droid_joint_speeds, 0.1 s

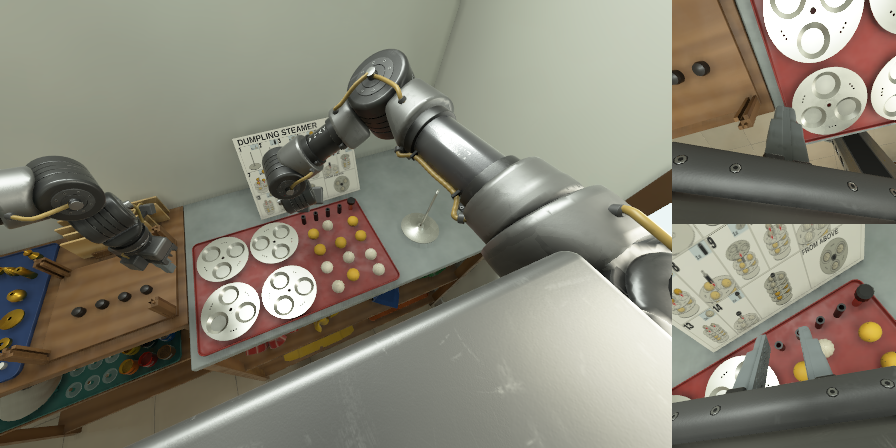R joints 94 2 -128 89 -66 -34 22, 629 -132 177, 61 -23 -76, -35 -94 0, 33. L joints 95 34 -115 99 -67 1 -55, 522 267 187, 0 0 -100, -50 -87 0, 0. Torso joints 860. Base. Head -22 54. Camera 118 -27 746, 54 -22 -81, -37 -93 0

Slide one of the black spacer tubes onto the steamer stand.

[-0.63, -0.14, 0.16, -0.75, 0.13, -0.50, -0.49, 0.70, 0.02, 0.00, 0.01, 0.02, -0.02, 0.01, 0.02, 1.00, -0.010, 0.000, 0.000, 0.00, 0.00, 0.00]
